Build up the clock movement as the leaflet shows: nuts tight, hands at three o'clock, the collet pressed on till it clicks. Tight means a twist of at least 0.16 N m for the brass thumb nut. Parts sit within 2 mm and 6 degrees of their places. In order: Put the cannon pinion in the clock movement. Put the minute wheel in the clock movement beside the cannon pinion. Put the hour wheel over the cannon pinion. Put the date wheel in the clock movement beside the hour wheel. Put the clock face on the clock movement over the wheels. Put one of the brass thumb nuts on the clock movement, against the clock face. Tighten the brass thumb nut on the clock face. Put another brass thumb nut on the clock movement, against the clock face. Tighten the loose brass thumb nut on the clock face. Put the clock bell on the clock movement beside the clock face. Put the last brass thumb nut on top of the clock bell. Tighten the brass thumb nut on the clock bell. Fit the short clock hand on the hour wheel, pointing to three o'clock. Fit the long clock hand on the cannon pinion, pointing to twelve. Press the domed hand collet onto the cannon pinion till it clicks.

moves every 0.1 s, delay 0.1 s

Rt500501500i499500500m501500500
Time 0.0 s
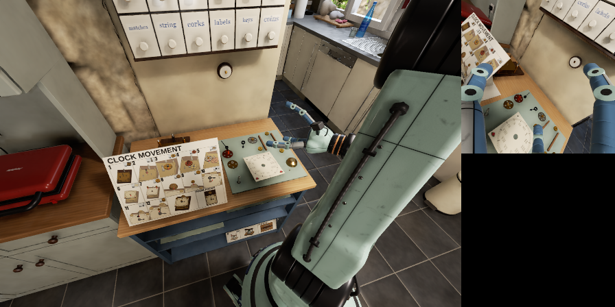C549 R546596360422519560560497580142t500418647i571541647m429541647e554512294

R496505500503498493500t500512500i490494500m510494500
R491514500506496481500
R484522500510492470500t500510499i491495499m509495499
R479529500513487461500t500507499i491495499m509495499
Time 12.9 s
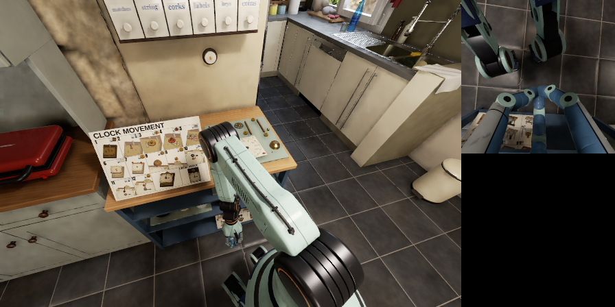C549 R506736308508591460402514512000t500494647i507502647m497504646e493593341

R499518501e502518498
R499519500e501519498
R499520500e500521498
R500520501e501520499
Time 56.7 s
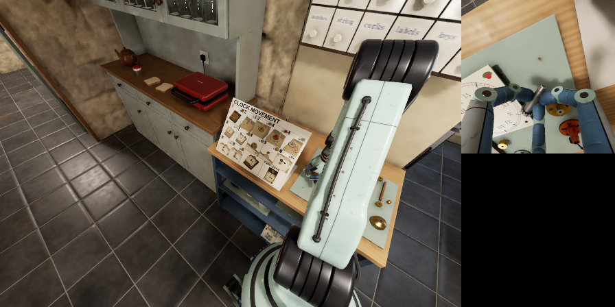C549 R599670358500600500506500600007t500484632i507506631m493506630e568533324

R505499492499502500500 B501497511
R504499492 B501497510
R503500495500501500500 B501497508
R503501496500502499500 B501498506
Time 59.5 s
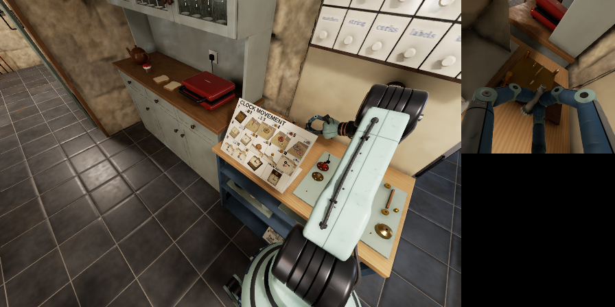C549 R594640421433537564568497573007t500484632i507506631m493506630e590560334

R470499531516501518500
R471499530516501518500
R475499526514501515500
R479500521511501512500
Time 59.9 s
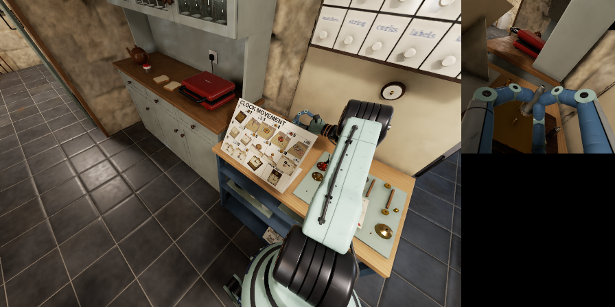C549 R583638434428505569569499572007t500484632i507506631m493506630e587575342

R487501511506501507500
R496501503502500503500
hold
hold
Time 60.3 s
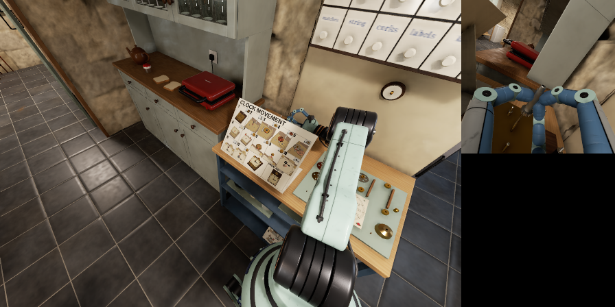C549 R579638437428496569569499572007t500484632i507506631m493506630e586580344

R496503505500501500500
R493506510
R492508511501501499500
R494508509
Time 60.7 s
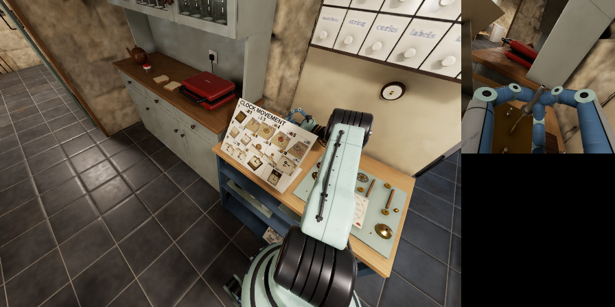C549 R577640440429496570570498571007t500484632i507506631m493506630e584582346

R496508506500501500500
R497508503
hold
hold
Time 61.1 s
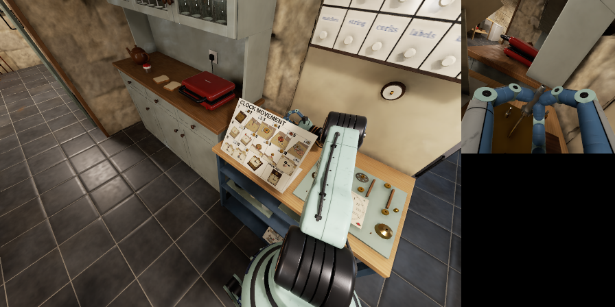C549 R576643442429496570571498571007t500484632i507506631m493506630e584585347

R500500500
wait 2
R501502500
R501504500500499499500
R500505500
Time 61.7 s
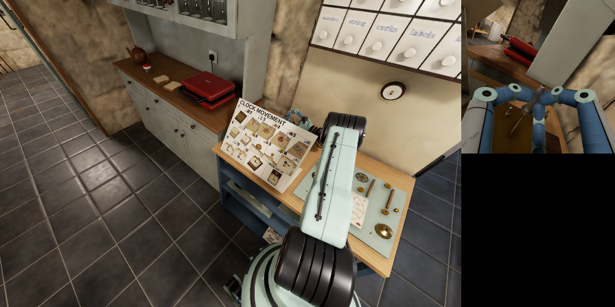C549 R576644442429496570570498571007t500484632i507506631m493506630e584586347

R500505500
R500504500
R500504500
hold
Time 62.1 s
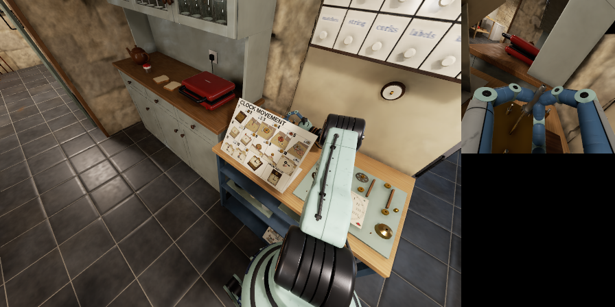C549 R576645442429497570570498571007t500484632i508506631m493506630e584587347

hold
R500501501
R500499501
R499499501
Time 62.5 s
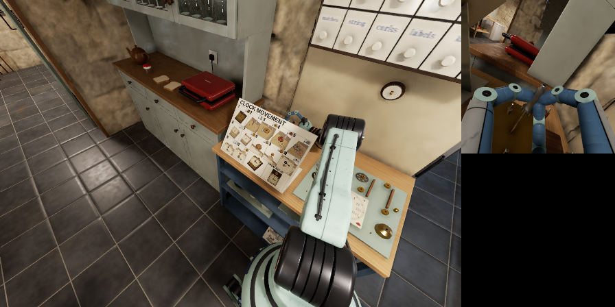C549 R576645442429497570570498571007t500484632i508506631m493506630e584587347

hold
R500501501
R500502501
R500502500
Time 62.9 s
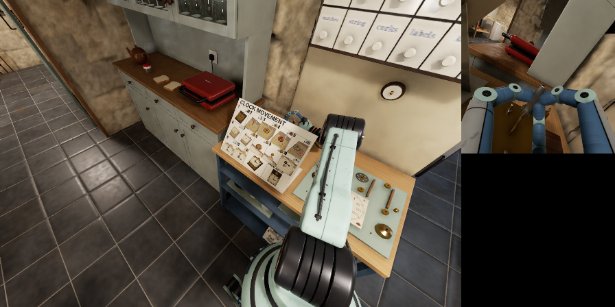C549 R576645442429497570570498571007t500484632i507506631m493506630e584588347

R500502500
hold
hold
hold
